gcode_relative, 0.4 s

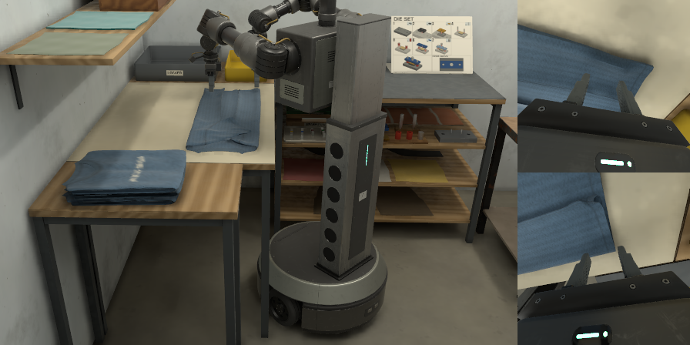R 546 -119 52, 0 0 -100, 71 -70 0, 50. L 640 72 52, 0 0 -100, 74 -67 0, 50. Base. Camera -1214 1517 803, 65 -61 -45, -68 -73 0

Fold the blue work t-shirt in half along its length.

T1 G91 G1 X-15.2 Y2.5 Z0.0
T2 G91 G1 X-0.5 Y2.3 Z0.0 A0.0 B0.0 C0.5 S49.7
M100 (base) 14.1 0.0 0.0
